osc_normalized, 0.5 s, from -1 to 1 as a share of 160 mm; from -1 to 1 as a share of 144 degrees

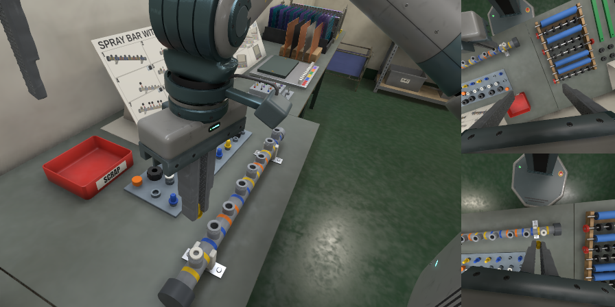R 422 57 165, 1 -1 -100, 0 100 -1, 12. L 593 222 319, 0 0 -100, 0 100 0, 128. Base. Camera 243 244 470, 45 -65 -61, -77 -63 10

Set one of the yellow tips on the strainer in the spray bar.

[-0.059, 0.054, -0.116, 0.000, 0.000, 0.000, 0.99, 0.000, 0.000, 0.000, 0.000, 0.000, 0.000, -1.00, 0.000, 0.000, 0.000]
